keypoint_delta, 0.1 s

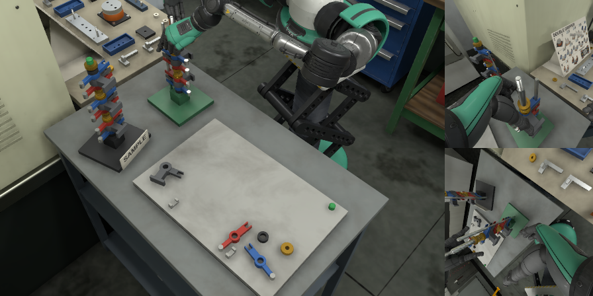R -141 832 1262, 51 17 -84, -42 90 -8, 96, tips 15 -12 123, 21 106 124, 4 106 125, -13 107 122, -28 104 102. L -152 824 1079, -19 89 41, 91 1 41, 63, tips 15 8 124, 15 -97 126, 6 -43 74, -10 -40 66, -21 -39 59. Base. Camera 1079, -1 77 63, 100 1 0

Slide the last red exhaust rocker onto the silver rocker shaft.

R500500500t500500500r500500500l500500500 L514478471487501494512501506t500489500i500507499m500500500l500500501 B500500500
